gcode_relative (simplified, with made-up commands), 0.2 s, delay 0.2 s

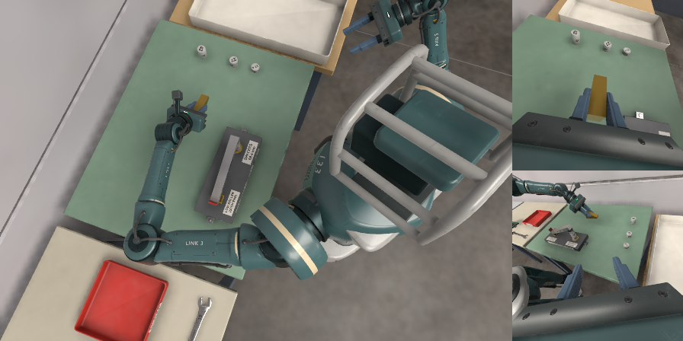R 339 -297 293, 39 74 -55, 89 -46 1, 54. L 542 132 120, 38 -64 -66, -86 -51 0, 26. Base. Camera 88 266 1027, 18 -15 -97, -64 -76 0

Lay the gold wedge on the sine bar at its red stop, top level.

T2 G91 G1 X-41.4 Y22.5 Z4.6 A-2.0 B-1.4 C0.3 S14.9
